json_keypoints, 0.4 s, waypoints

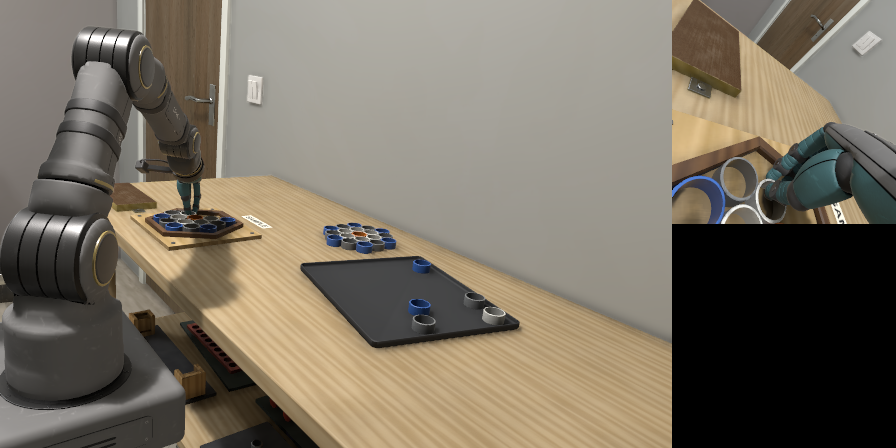R 405 444 27, 7 9 -99, 62 78 12, 0, tips 12 34 105, 19 45 106, 3 46 105. Base. Camera -71 -665 374, 60 75 -28, 79 -60 10
{"arm": {"points": [396.0, 433.0, 145.7, 398.4, 436.6, 25.3, 410.7, 452.2, 27.7], "thumb": [12.1, 34.1, 104.7], "index": [18.7, 45.3, 105.7], "middle": [3.2, 45.9, 105.1]}, "base": [0.0, 0.0, 0.000]}

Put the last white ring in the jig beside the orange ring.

{"arm": {"points": [396.0, 432.8, 145.5, 395.2, 432.4, 24.5, 413.9, 456.1, 28.1], "thumb": [12.0, 27.9, 104.7], "index": [18.7, 51.5, 105.7], "middle": [3.1, 51.5, 105.1]}, "base": [0.0, 0.1, 0.000]}
